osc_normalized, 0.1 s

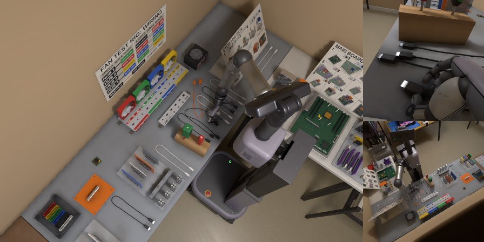R 276 -110 805, -57 24 -78, 40 92 -1, 13, tips 14 22 91, 14 58 92, 5 36 62, -8 34 56. Base. Camera 123 560 2443, 18 -32 -93, -80 -60 5

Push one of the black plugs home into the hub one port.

[-0.003, 0.004, -0.007, 0.000, 0.000, 0.000, 0.69, 0.000, 0.000, 0.000, 0.000, 0.000, 0.000, 0.000, 0.000, 0.000, 0.000, 0.000, 0.000, 0.000, 0.000, 0.000]
